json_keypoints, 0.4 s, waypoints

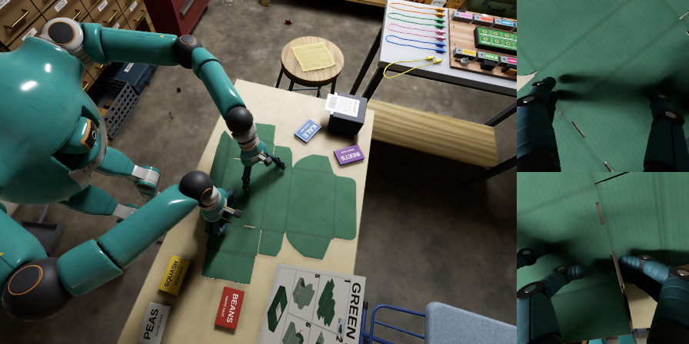R 596 -105 33, 18 1 -98, -19 -98 -4, 40, tips 0 -29 129, 12 27 130, -12 29 131. L 682 48 19, 35 -25 -90, -63 -78 -3, 126, tips 0 74 146, 12 -74 147, -12 -74 147. Base. Camera 724 -275 769, -8 41 -91, 98 19 0
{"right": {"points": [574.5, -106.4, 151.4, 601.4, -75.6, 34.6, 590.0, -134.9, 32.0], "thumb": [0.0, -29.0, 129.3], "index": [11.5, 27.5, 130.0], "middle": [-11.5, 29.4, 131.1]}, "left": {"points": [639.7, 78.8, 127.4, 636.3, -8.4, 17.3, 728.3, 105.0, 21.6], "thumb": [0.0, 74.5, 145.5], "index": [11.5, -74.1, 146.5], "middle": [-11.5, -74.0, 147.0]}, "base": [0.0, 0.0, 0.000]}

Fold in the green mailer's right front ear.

{"right": {"points": [560.9, -64.6, 145.2, 581.3, -34.2, 27.1, 583.0, -93.5, 27.1], "thumb": [0.0, -29.0, 129.4], "index": [11.5, 27.8, 130.2], "middle": [-11.5, 27.0, 130.6]}, "left": {"points": [641.9, 81.6, 110.0, 638.2, -1.9, 0.2, 726.0, 102.5, 2.6], "thumb": [0.0, 71.2, 146.7], "middle": [-11.5, -64.9, 149.9]}, "base": [0.1, 0.1, 0.000]}
